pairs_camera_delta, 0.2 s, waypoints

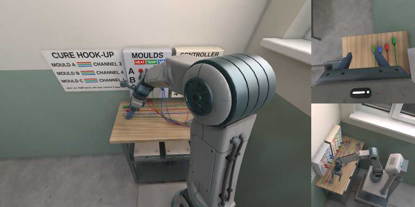R -140 45 616, -50 68 54, -4 -64 76, 70. Base. Camera 539, 0 -76 -65

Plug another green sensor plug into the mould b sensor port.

position x=+1 y=+24 z=+26 rotation rx=+0.2 ry=-2.0 rz=-1.5 | base forward=+0 left=+0 turn_left=+0.0
